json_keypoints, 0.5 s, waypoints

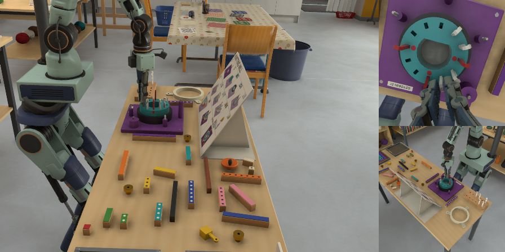R 334 -36 116, 0 0 -100, 50 -86 0, 10. Base. Camera 488 -1375 686, 2 89 -46, 100 0 4
{"arm": {"points": [334.0, -35.8, 235.7, 326.2, -23.3, 115.6, 341.2, -49.3, 115.7]}, "base": [0.0, 0.0, 0.000]}

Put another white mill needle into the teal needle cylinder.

{"arm": {"points": [328.8, -1.0, 280.1, 325.4, 18.3, 160.0, 332.1, -21.1, 160.2]}, "base": [0.0, -0.2, 0.000]}
